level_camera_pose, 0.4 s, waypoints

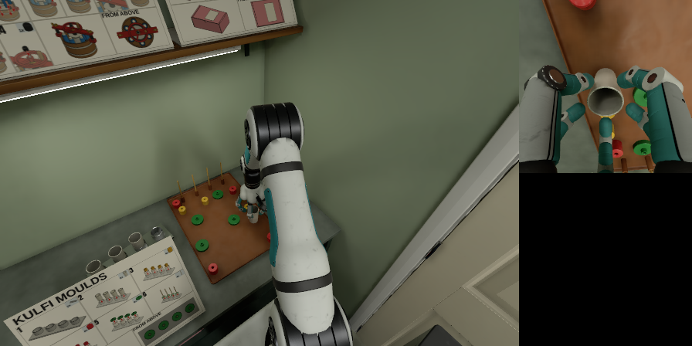R -25 829 655, 0 100 0, -87 0 50, 55, tips 0 -35 146, 34 -11 147, 21 29 147, -21 29 147, -34 -11 147. Base. Camera 912, 0 69 73, 100 0 0
R494707414500600500413500550055t500500500i500500500m500500500r500500500l500500500 B500500500

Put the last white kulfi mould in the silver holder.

R494710414500600500413500550054t500501500m500499500r500499500l500501500
